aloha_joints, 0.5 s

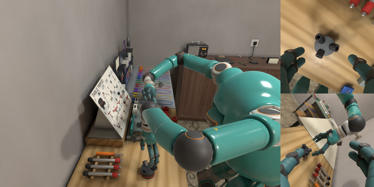R joints 86 78 -73 107 -4 47 111, 449 -65 253, -13 98 -17, 48 22 85, 90, tips 0 -56 146, 12 51 147, -12 51 147. L joints 109 62 -86 112 -86 78 13, 458 139 113, 0 1 -100, 49 -87 -1, 87, tips 0 51 147, 12 -53 148, -12 -53 148. Torso joints 415. Base. Camera 453 751 747, 6 -88 -47, -100 -8 1
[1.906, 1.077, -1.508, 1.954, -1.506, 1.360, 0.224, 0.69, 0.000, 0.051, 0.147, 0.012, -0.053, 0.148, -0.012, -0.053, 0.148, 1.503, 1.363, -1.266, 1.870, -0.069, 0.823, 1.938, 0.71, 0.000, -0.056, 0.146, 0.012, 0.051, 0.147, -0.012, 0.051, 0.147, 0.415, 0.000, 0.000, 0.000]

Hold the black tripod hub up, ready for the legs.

[1.890, 1.071, -1.515, 1.953, -1.526, 1.345, 0.228, 0.81, 0.000, 0.060, 0.146, 0.012, -0.059, 0.147, -0.012, -0.059, 0.147, 1.503, 1.363, -1.266, 1.870, -0.069, 0.824, 1.938, 0.71, 0.000, -0.054, 0.146, 0.012, 0.053, 0.147, -0.012, 0.053, 0.147, 0.415, 0.000, 0.000, 0.000]
